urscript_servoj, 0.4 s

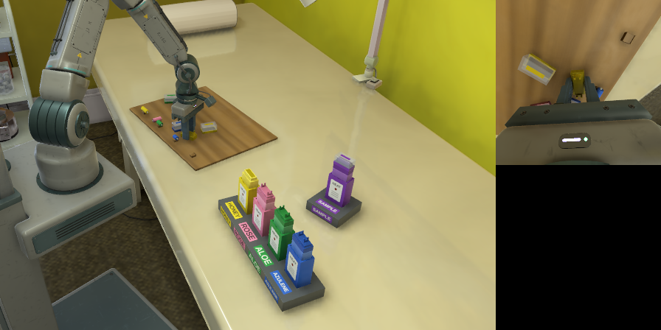R joints -33 37 -36 123 42 32 39, 474 24 22, 0 0 -100, -96 -29 0, 23. Torso joints 513. Base. Camera -377 -1025 886, 59 55 -59, 70 -71 4
servoj([-0.5776, 0.6519, -0.6239, 2.1506, 0.7296, 0.5572, 0.6878])
rq_move(202)
set_torso([0.513])
set_base([0.000, 0.000, 0.0000])

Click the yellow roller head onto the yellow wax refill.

servoj([-0.6205, 0.5262, -0.7620, 2.1725, 0.5997, 0.6585, 0.7536])
rq_move(216)
set_base([0.000, 0.000, -0.0002])
